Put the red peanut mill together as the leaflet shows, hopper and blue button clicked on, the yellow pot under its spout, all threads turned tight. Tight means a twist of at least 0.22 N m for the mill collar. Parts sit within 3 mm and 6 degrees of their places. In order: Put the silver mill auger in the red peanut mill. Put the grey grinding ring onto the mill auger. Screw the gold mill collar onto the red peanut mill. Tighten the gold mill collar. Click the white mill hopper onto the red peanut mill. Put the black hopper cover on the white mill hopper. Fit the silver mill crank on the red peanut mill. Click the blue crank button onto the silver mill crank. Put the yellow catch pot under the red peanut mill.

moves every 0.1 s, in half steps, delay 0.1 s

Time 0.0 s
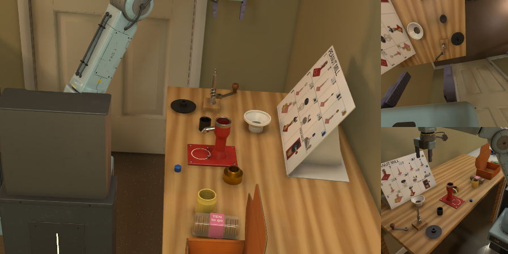C532 R536671684501600500400501499072e473646638

hold
R500508510499496502500
R499522523496490502500
R497538539492482501500
R495550550490474500500
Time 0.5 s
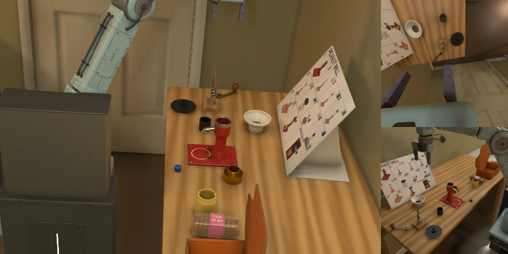C532 R536674686500600499400500496072e474646640

R494560555488468498500
R494562552487464497460
R493560543485464496460
R495560537487466494460
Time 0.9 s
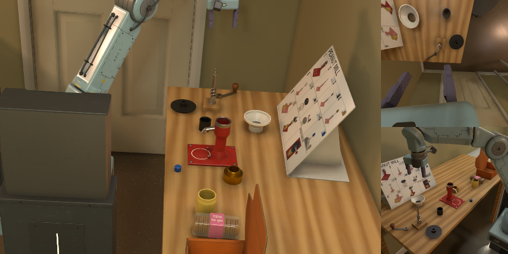C532 R534687698503599489405500470066e476650647

R497564532487466494500
R498566527489466494500
R499570523489466494500
R502574520488464493500
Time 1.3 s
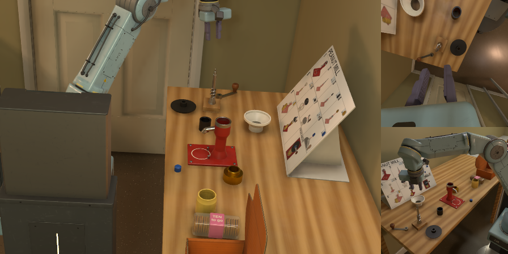C532 R534701705511598481416500446030e476652652

R504578517489466491500
R507580514490468490500
R506568508494474492500
R506550505497482495500
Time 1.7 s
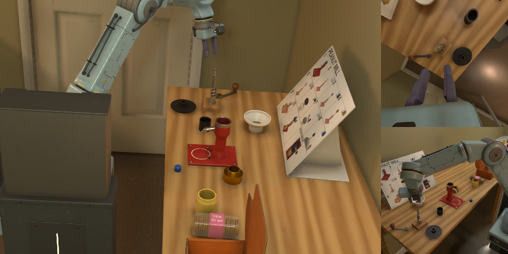C532 R535719709523595478432499427030e476654656

R504526501500490497500
R502510501
hold
hold
hold
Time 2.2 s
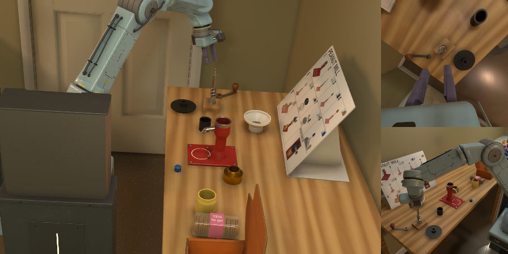C532 R536724709526594479437500423030e477655656

R505518494
R512538489
R517558483
R518566481
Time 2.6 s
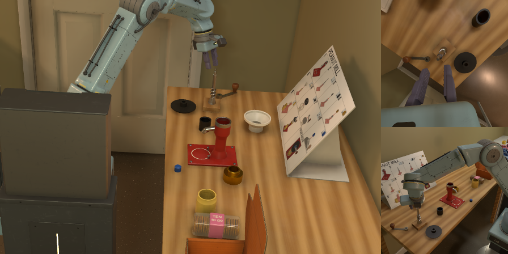C532 R538729708526594479436500423030e478656656

R518564484
R516554487e524516502
R512536495
R510516503
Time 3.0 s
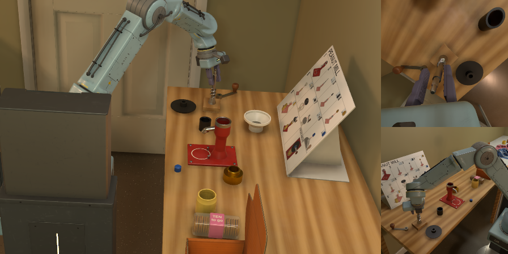C532 R541742704526594478436500423030e483659657

hold
R502502501
hold
R500502500498500499470
hold
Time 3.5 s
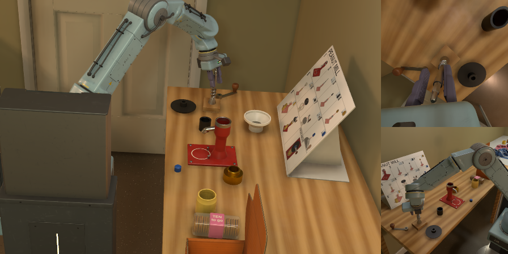C532 R542743705526594479436500423030e484660658

hold
hold
hold
hold
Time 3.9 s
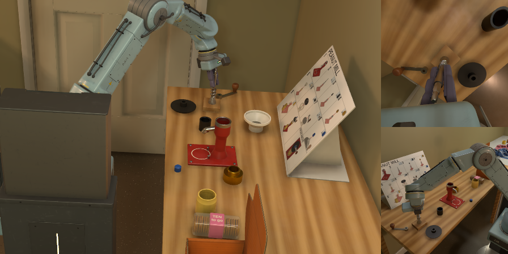C532 R542743705527594478436500423011e484660658

hold
hold
hold
hold
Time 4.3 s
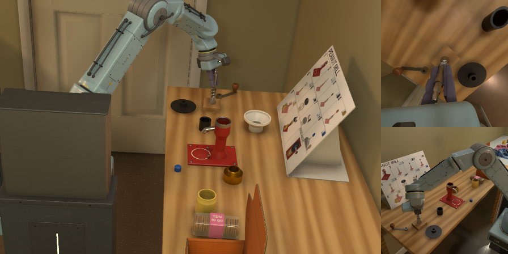C532 R542743705527594478436500423010e484660658

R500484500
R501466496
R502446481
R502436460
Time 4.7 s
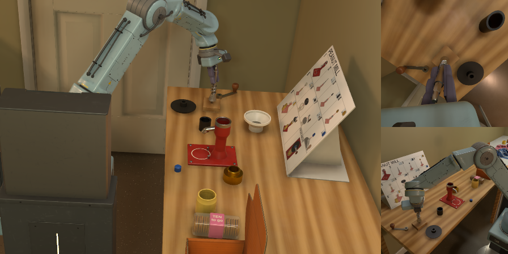C532 R542738704526594478436500423010e483659657

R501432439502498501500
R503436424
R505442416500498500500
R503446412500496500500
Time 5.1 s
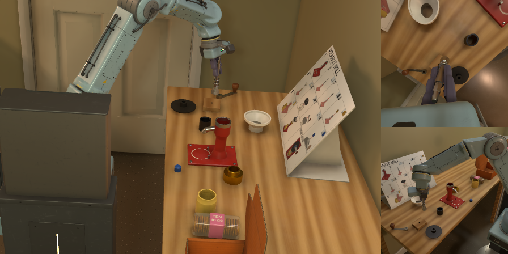C532 R543725690526594479437500422010e478651647

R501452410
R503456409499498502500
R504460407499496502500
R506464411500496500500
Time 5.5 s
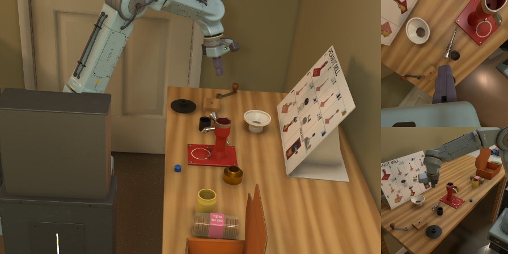C532 R543714671527594479439500420000e470643634

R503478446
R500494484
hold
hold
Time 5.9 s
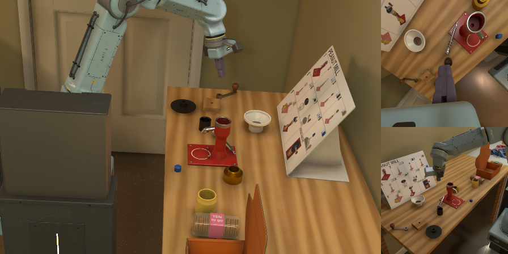C532 R544711661527594480441500420000e465640627

R500510497502514501500
R501522493503530503500
R502534491505550504500
R502538491508566506500
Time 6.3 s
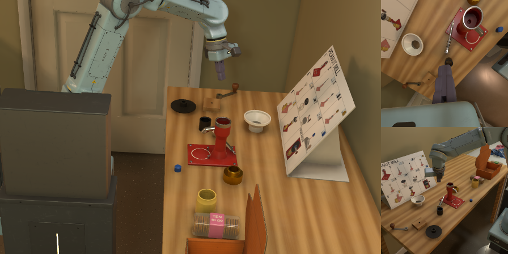C532 R544714660523595478429500430000e467641629

R503542490508574506500
R503540490509576505500
R501538493510578503500
R504536493510578500500
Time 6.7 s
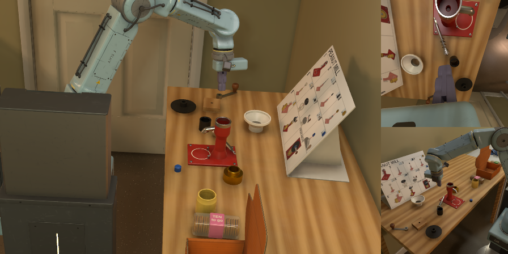C532 R545723658505597477402500479000e475645633

R505536494510576498500
R507534495510576498500
R508530494510572498500
R508526494508566496538
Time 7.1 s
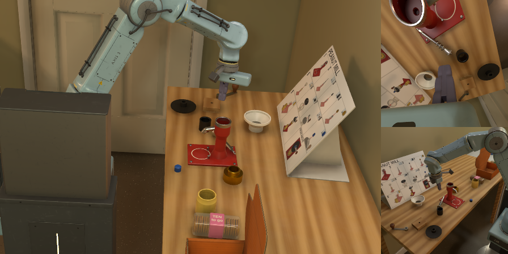C532 R546729657495599484405500530000e480648635

R503516497505552497500
R500504503504540495500
R501490508505546494500
R500480516505556494500
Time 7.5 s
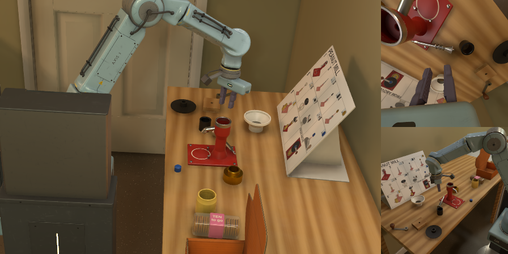C532 R547733656493599492428500569032e481649635

R499488517505560494500
R498502519504560493500
R501518511502566491500
R506530505502572488500
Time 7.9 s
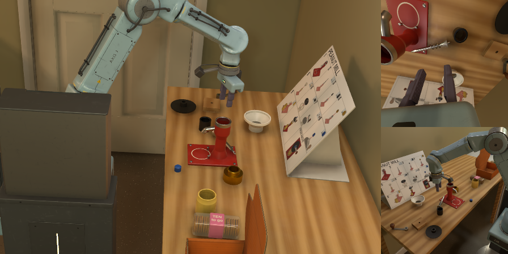C532 R546731660495600498460500592038e478648637

R508536499502576488500e499504514
R508536496499576489500e500506518
R508538494496578489500
R507538495496578489500
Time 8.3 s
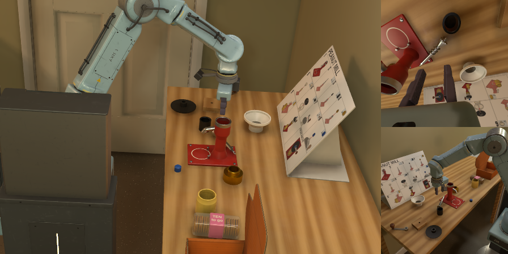C532 R548739660504600499522500598038e478648641

R509540492495578491500
R509542489492578491500
R507544488492574491500
R505542488492568494500
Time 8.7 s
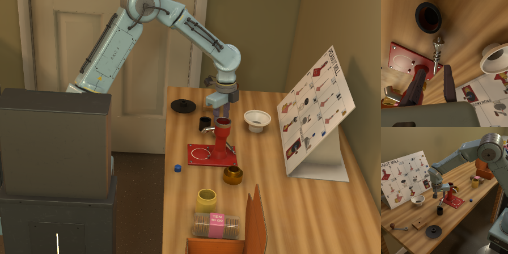C532 R550748658508599491573500569038e478653650

R506532489494552495500
R505522494495534496500
R501510496
R498504499500504500500
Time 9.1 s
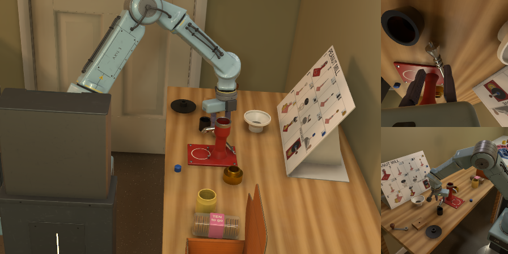C532 R551755656507599484591500541038e480659659

hold
R500500500
hold
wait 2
R499516494
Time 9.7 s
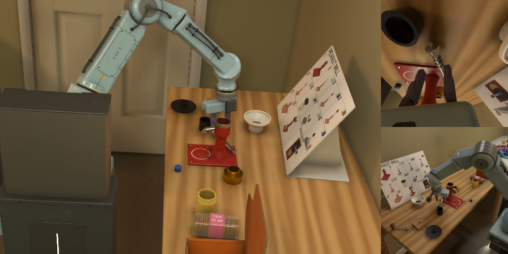C532 R551755656507599485592500540038e480659659

R500534487500498500500
R501546486
R499548489
R496534492
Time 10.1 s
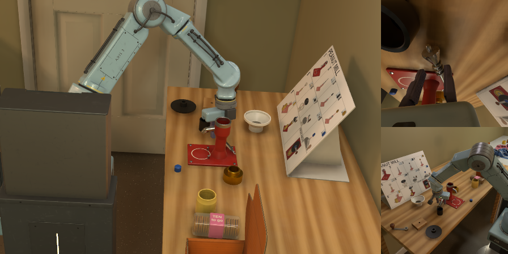C532 R551762654507599485591500541038e483661660

R494516492
hold
hold
R499500502500500500462
hold
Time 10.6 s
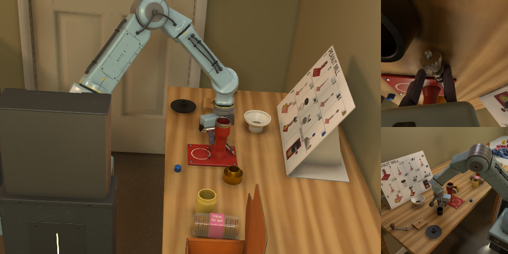C532 R550766652507599485591500541038e485663660

hold
hold
hold
hold
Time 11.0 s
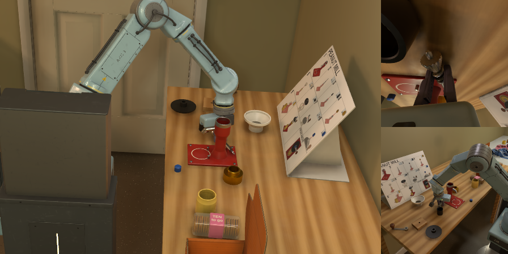C532 R550766653507599485591500541019e485663661

hold
hold
hold
hold
R503490503500498500500
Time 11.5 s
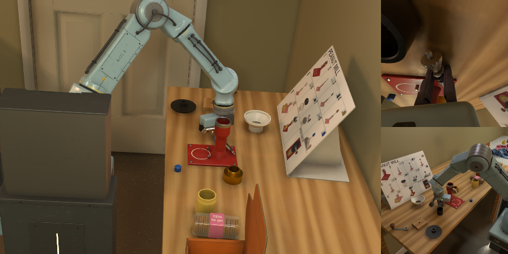C532 R550766653507599485591500541019e485663660

R507478504502496501500
R523474513503490503500
R539480522505482504500
R548494529505478504500
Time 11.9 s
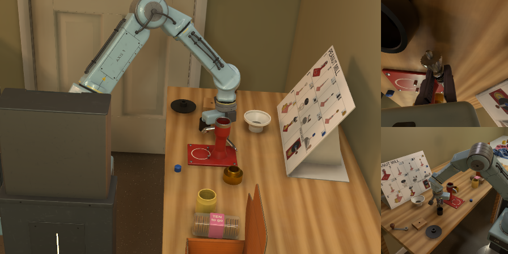C532 R551763653507599486590500543019e485662659

R548504527506480502500
R532512518506486502500
R517514511504492501500
R506508505
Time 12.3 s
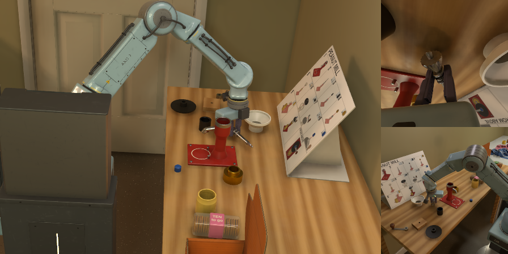C532 R561762659506599491583500556019e492666658

hold
hold
R498500499
R498504499
R500508500
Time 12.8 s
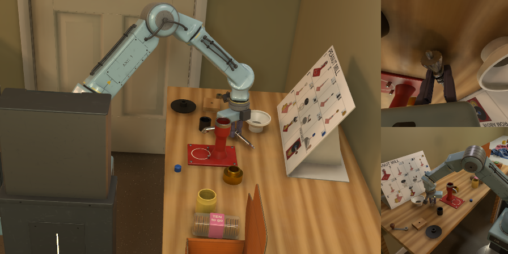C532 R562764660506599492582500558019e493667658

R500508500
R500508500
R500508500
R500508500
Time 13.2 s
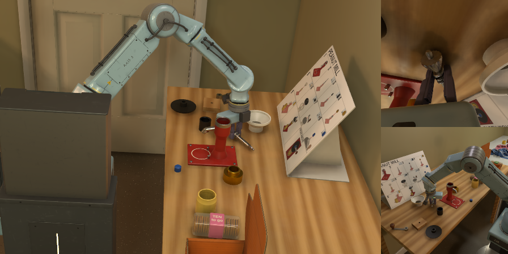C532 R562765660506599492582500558019e493667658

R500500500
hold
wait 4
R500500500500500500519
hold
